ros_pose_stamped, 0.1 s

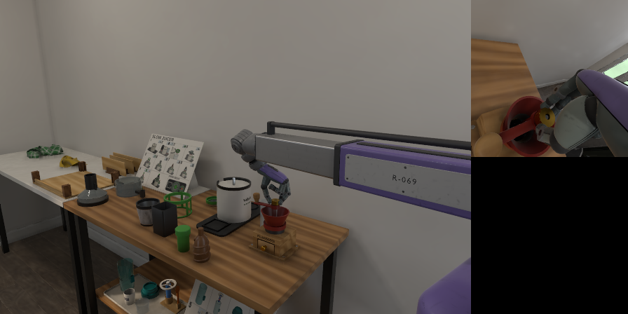R 732 -58 181, -2 3 -100, -61 -79 -1, 19, tips 15 29 122, 24 64 123, 6 64 122, -8 29 64, -17 31 56. Base. Camera -45 641 596, 80 -55 -25, -57 -82 -1
pose: {position: {x: 0.7321, y: -0.0581, z: 0.1813}, orientation: {x: -0.946, y: 0.323, z: 0.015, w: 0.012}}
gripper: {position: 0.0194}
thumb: {thumb_x: 0.0150, thumb_y: 0.0295, thumb_z: 0.1216}
index: {index_x: 0.0237, index_y: 0.0642, index_z: 0.1228}
middle: {middle_x: 0.0056, middle_y: 0.0636, middle_z: 0.1224}
ring: {ring_x: -0.0076, ring_y: 0.0288, ring_z: 0.0639}
little: {little_x: -0.0168, little_y: 0.0306, little_z: 0.0562}
base: {forward: 0.0000, left: 0.0000, turn_left: 0.000}

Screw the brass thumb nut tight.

pose: {position: {x: 0.7327, y: -0.0583, z: 0.1811}, orientation: {x: -0.947, y: 0.321, z: 0.019, w: 0.012}}
gripper: {position: 0.0187}
thumb: {thumb_x: 0.0150, thumb_y: 0.0294, thumb_z: 0.1216}
index: {index_x: 0.0236, index_y: 0.0652, index_z: 0.1228}
middle: {middle_x: 0.0056, middle_y: 0.0646, middle_z: 0.1224}
ring: {ring_x: -0.0081, ring_y: 0.0288, ring_z: 0.0645}
little: {little_x: -0.0178, little_y: 0.0306, little_z: 0.0562}
base: {forward: -0.0001, left: 0.0000, turn_left: 0.000}
